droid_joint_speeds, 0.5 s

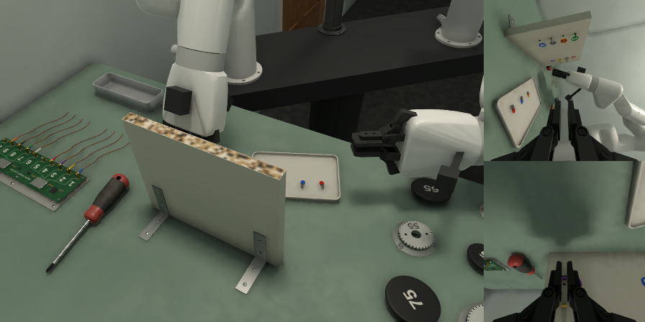R joints -143 5 122 143 -44 18 -120, 505 -500 882, 34 -30 -89, 68 74 0, 7. L joints 24 61 8 65 94 73 -48, 593 -218 917, -21 -98 0, -17 4 98, 10. Camera 997 -475 1339, -70 10 -71, 20 98 -6

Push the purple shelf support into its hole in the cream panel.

[0.08, -0.15, -0.11, -0.05, 0.44, -0.13, -0.37, 1.00, 0.00, 0.00, 0.00, 0.00, 0.00, 0.00, 0.00, 0.89]
